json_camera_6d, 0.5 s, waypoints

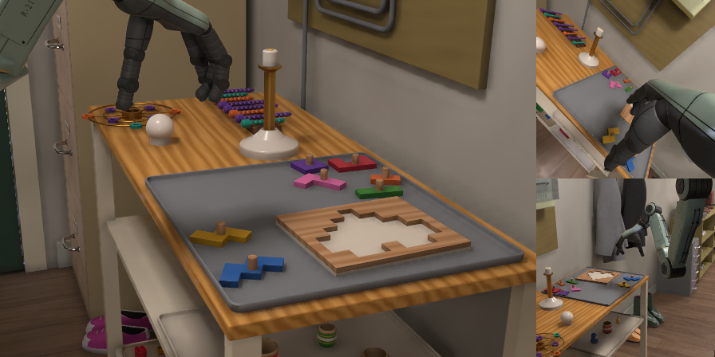R -136 -119 1078, -1 94 34, 82 -18 54, 105, tips 19 -13 148, 25 125 149, 5 98 146, -16 106 146. Camera 478, 1 -94 -34
{"arm": {"position": [-0.136, -0.119, 1.078], "rotation": [-0.567, -0.287, 0.772, 0.824, -0.185, 0.536], "gripper": 0.105, "thumb": [0.019, -0.013, 0.148], "index": [0.025, 0.125, 0.149], "middle": [0.005, 0.098, 0.146], "ring": [-0.016, 0.106, 0.146]}}

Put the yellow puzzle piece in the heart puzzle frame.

{"arm": {"position": [-0.136, -0.119, 1.078], "rotation": [-0.567, -0.287, 0.772, 0.824, -0.185, 0.536], "gripper": 0.081, "thumb": [0.019, -0.013, 0.148], "index": [0.020, 0.125, 0.148], "middle": [0.007, 0.052, 0.090], "ring": [-0.013, 0.048, 0.080]}}
